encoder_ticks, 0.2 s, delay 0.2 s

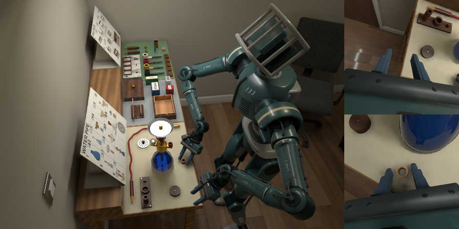R joints 66 19 -119 106 11 -54 -93, 384 29 21, 49 38 -79, 62 -79 0, 42. L joints 69 82 -109 136 13 -55 -93, 382 312 134, 64 3 -77, 5 -100 0, 44. Torso joints 481. Base. Camera 563 926 1291, -9 -70 -71, -99 13 0
2800,2263,690,3252,2174,1438,989,42,2828,2982,812,3590,2191,1421,991,44,481,0,0,2048

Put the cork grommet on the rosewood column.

2800,2264,690,3253,2174,1438,989,0,2827,2982,812,3590,2191,1421,991,44,481,0,0,2048
